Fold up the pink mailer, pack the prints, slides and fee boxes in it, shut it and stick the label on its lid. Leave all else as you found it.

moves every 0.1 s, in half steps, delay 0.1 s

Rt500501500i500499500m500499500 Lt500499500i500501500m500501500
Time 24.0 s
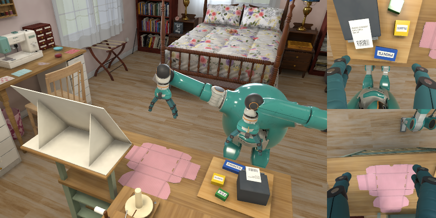C532 R500673522500600500592500461126t500425646i512574647m488574647e506648589 L591679460500600500408500540127t500575645i512426647m488426647e663633442

R500496500t500509500i500491500m500491500 L500496500t500491500i500509500m500509500
R500488500t500512500i500488500m500488500e503490499 L500488500t500488500i500512500m500512500
R500486500t500511500i500489500m500489500 L500486500t500489500i500511500m500511500
Rt500508499i500490499m500490499 Lt500492500i500511500m500511500
Rt500506500i500489500m500489500 Lt500493500i500511500m500511500
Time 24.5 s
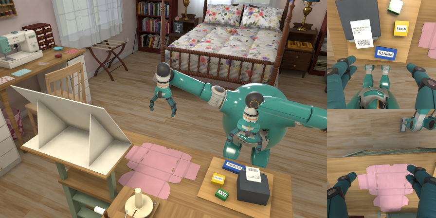C532 R500671522500600500592500461106t500438646i512561647m488561647e506647589 L591677460500600500408500540107t500563646i512439647m488439647e663632442

Rt500506500i500489500m500489500 Lt500494500i500511500m500511500
Rt500506500i500488500m500488500 Lt500494500i500511500m500511500
Rt500507500i500489500m500489500 Lt500494500i500511500m500511500
R500494500t500508500i500489500m500489500 L500494500t500493500i500511500m500511500
R500482500t500508500i500488500m500488500e501482503 L500482500t500492500i500511500m500511500e496502495
